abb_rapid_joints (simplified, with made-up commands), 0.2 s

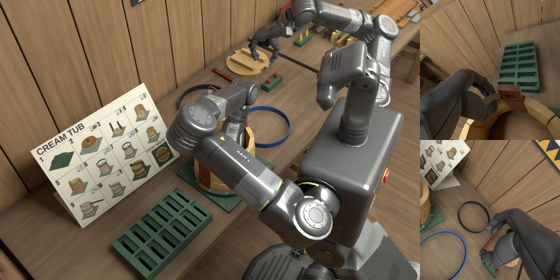R joints 105 81 -71 122 88 -84 33, 401 -331 302, 0 0 -100, 99 16 0, 40, tips 15 20 124, 24 74 126, 6 74 125, -10 40 66, -22 39 59. L joints 117 -1 -111 98 116 -108 -154, 360 42 177, 19 13 -97, 37 -93 -5, 9, tips 15 -35 124, 23 -59 125, 6 -60 124, -10 -43 56, -22 -42 51. Torso joints 268. Base. Camera -66 707 1146, 38 -55 -74, -85 -53 -4
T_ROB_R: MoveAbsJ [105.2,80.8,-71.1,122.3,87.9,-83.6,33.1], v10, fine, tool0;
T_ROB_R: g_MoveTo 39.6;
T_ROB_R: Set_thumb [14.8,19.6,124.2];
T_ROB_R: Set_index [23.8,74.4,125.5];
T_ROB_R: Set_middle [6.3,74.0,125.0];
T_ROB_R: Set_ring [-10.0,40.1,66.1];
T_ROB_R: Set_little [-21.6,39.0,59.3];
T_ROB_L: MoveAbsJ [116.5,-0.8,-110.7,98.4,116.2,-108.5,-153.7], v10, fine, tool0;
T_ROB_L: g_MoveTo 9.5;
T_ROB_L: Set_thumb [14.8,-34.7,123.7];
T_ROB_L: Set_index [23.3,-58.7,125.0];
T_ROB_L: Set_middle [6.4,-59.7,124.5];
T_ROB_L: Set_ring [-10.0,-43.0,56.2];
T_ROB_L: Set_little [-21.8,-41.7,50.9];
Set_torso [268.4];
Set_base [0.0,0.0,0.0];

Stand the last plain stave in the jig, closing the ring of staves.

T_ROB_R: MoveAbsJ [105.2,80.8,-71.2,122.3,87.8,-83.5,33.1], v10, fine, tool0;
T_ROB_R: Set_thumb [14.8,19.0,124.2];
T_ROB_R: Set_ring [-10.1,40.0,66.2];
T_ROB_R: Set_little [-21.1,39.0,59.0];
T_ROB_L: MoveAbsJ [116.2,-0.9,-111.1,98.5,115.9,-108.0,-153.5], v10, fine, tool0;
T_ROB_L: g_MoveTo 0.0;
T_ROB_L: Set_thumb [16.9,-48.7,119.1];
T_ROB_L: Set_index [22.0,-50.1,122.0];
T_ROB_L: Set_middle [5.8,-53.8,121.7];
T_ROB_L: Set_ring [-10.2,-42.5,55.8];
T_ROB_L: Set_little [-21.1,-40.8,51.6];
Set_base [-0.2,-0.1,0.0];
